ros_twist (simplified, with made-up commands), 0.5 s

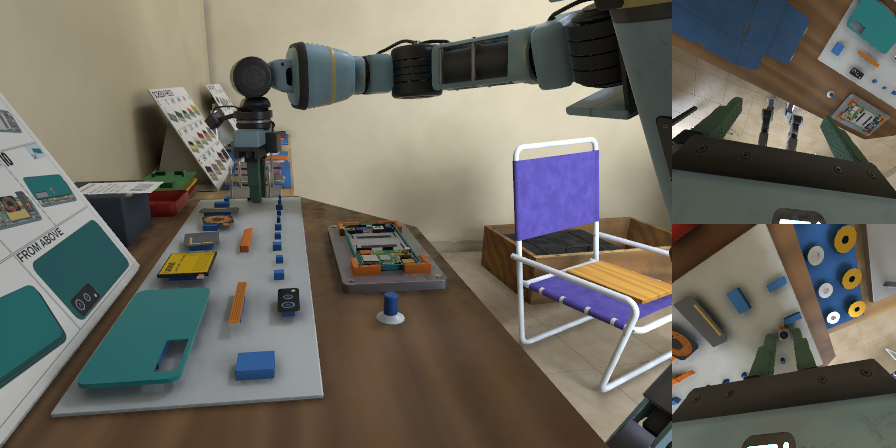R 503 -609 19, -1 0 -100, -46 -89 0, 24. L 500 73 284, 0 0 -100, 0 -100 0, 110. Base. Camera 669 261 226, -33 -90 -30, -94 35 -1

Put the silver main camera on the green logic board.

right_twist: {linear: {x: 0.000, y: 0.000, z: -0.009}, angular: {x: 0.00, y: 0.00, z: 0.00}}
right_gripper: {position: 0.024}
left_twist: {linear: {x: 0.000, y: 0.000, z: 0.000}, angular: {x: 0.00, y: 0.00, z: 0.00}}
left_gripper: {position: 0.110}
cmd_vel: {linear: {x: 0.000, y: 0.000}, angular: {z: 0.000}}
